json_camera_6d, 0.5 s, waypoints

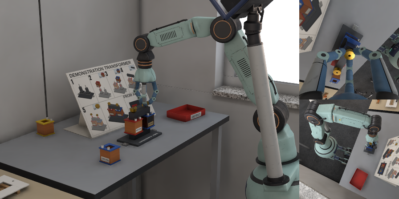R -18 9 2022, 1 96 27, 81 15 -57, 22, tips 0 -18 146, 18 10 146, -16 10 146. Base. Camera 717, -1 -96 -28
{"arm": {"position": [-0.018, 0.009, 2.022], "rotation": [0.585, -0.226, 0.779, 0.811, 0.152, -0.565], "gripper": 0.022, "thumb": [0.000, -0.018, 0.146], "index": [0.018, 0.010, 0.146], "middle": [-0.016, 0.010, 0.146]}, "base": [0.000, 0.000, 0.000]}

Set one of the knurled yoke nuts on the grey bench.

{"arm": {"position": [-0.003, -0.023, 2.025], "rotation": [0.767, -0.180, 0.615, 0.641, 0.205, -0.740], "gripper": 0.007, "thumb": [0.000, -0.012, 0.144], "index": [0.010, 0.005, 0.142], "middle": [-0.010, 0.007, 0.143]}, "base": [0.000, 0.000, 0.000]}
